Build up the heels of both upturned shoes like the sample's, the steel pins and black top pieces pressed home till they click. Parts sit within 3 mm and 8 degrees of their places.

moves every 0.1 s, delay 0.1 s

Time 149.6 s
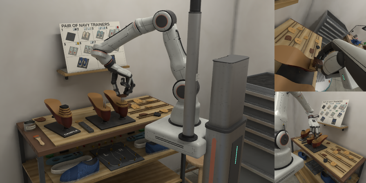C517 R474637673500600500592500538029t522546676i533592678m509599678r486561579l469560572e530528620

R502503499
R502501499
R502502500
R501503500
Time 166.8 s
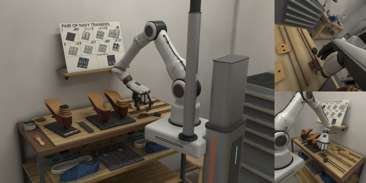C517 R507669695508599492595490470045t521533677i534600678m509599678r486557594l469556584e522542649

R498493505494475503500
R498494505494475502500
R498495505494476502500
R498497505494476501500
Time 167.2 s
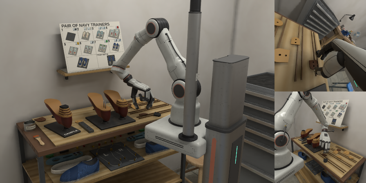C517 R506666697508598484599494514046t521533677i534600678m509599678r486557594l469556584e524537643

R498500505495478501500
R499504504496481500500
R500506502497487500500
R501506499499493500500
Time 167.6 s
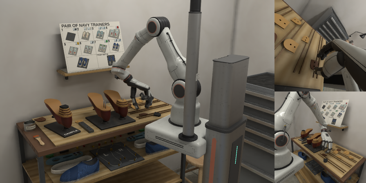C517 R505668699513597480592497540046t521533677i534600678m509599678r486557594l469556584e525536641

R501503499500497500500
R501500499
hold
hold
R501503499
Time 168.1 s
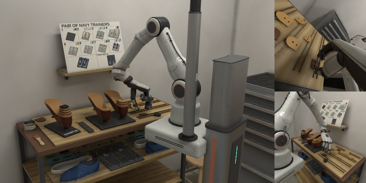C517 R505669698514597479590497544046t521533677i534600678m509599678r486557594l469556584e524536641

R502507499501500501500
R503511498
R504514497501501501500
R503513496
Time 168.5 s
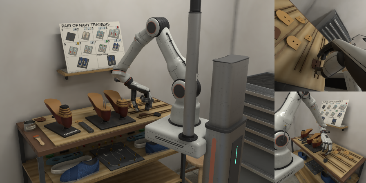C517 R506673698513597480590497544046t521533677i534600678m509599678r486557594l469556584e523537642

R502508497t500504500i500497500m500496500
R501503499t500506500i500495500m500494500
R501501500t500501500i500495500m500498500
Ri500495500m500500499
